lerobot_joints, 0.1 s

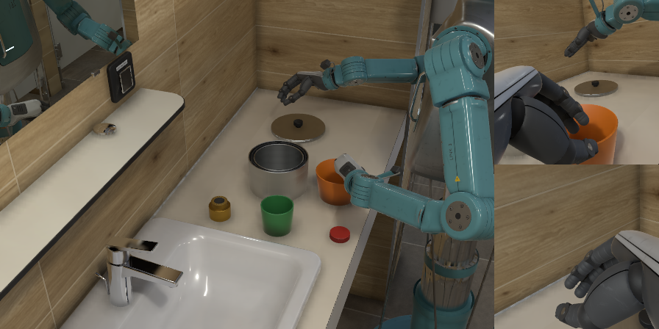R joints 26 18 -47 95 -14 -53 118, 557 -62 1059, 51 62 -59, 77 -64 0, 19, tips 15 30 124, 21 64 125, 4 64 125. L joints -33 37 -10 120 93 -27 -38, 252 136 1002, 5 -70 -71, -88 31 -36, 18, tips 15 -30 124, 21 -63 125, 4 -63 125. Torso joints 501. Base. Camera -221 1474 1960, 43 -72 -55, -87 -50 -3
{"right_j1.pos": 26.1, "right_j2.pos": 18.4, "right_j3.pos": -46.9, "right_j4.pos": 95.2, "right_j5.pos": -13.7, "right_j6.pos": -53.2, "right_j7.pos": 117.9, "right_grip.pos": 20, "right_thumb_x.pos": 14.9, "right_thumb_y.pos": 30.1, "right_thumb_z.pos": 124.3, "right_index_x.pos": 21.3, "right_index_y.pos": 63.9, "right_index_z.pos": 125.0, "right_middle_x.pos": 3.9, "right_middle_y.pos": 63.9, "right_middle_z.pos": 125.1, "left_j1.pos": -33.1, "left_j2.pos": 36.5, "left_j3.pos": -9.8, "left_j4.pos": 120.0, "left_j5.pos": 93.1, "left_j6.pos": -27.2, "left_j7.pos": -37.9, "left_grip.pos": 19, "left_thumb_x.pos": 15.2, "left_thumb_y.pos": -29.8, "left_thumb_z.pos": 124.2, "left_index_x.pos": 21.1, "left_index_y.pos": -62.9, "left_index_z.pos": 125.5, "left_middle_x.pos": 4.2, "left_middle_y.pos": -63.2, "left_middle_z.pos": 125.3, "t1.pos": 500.9, "forward.pos": 0.0, "left.pos": 0.0, "turn_left.pos": 0.0}

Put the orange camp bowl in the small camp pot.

{"right_j1.pos": 26.1, "right_j2.pos": 18.4, "right_j3.pos": -46.9, "right_j4.pos": 95.2, "right_j5.pos": -13.7, "right_j6.pos": -53.2, "right_j7.pos": 117.9, "right_grip.pos": 20, "right_thumb_x.pos": 15.0, "right_thumb_y.pos": 30.2, "right_thumb_z.pos": 124.4, "right_index_x.pos": 21.3, "right_index_y.pos": 64.0, "right_index_z.pos": 125.0, "right_middle_x.pos": 3.6, "right_middle_y.pos": 63.7, "right_middle_z.pos": 125.1, "left_j1.pos": -31.5, "left_j2.pos": 33.9, "left_j3.pos": -11.7, "left_j4.pos": 116.4, "left_j5.pos": 93.7, "left_j6.pos": -27.5, "left_j7.pos": -41.4, "left_grip.pos": 20, "left_thumb_x.pos": 15.3, "left_thumb_y.pos": -29.3, "left_thumb_z.pos": 124.4, "left_index_x.pos": 21.0, "left_index_y.pos": -63.3, "left_index_z.pos": 125.6, "left_middle_x.pos": 4.2, "left_middle_y.pos": -63.9, "left_middle_z.pos": 125.0, "t1.pos": 500.9, "forward.pos": -0.2, "left.pos": 0.0, "turn_left.pos": 0.0}
